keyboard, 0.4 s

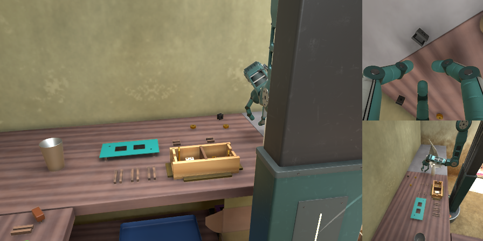R 312 458 1075, -2 97 23, -85 10 -52, 35, tips 0 -26 153, 22 13 152, -22 13 153. Base. Camera 534, -1 39 92, 100 3 0

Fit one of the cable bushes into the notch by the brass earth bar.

> d37 f15 s3 k11 e7
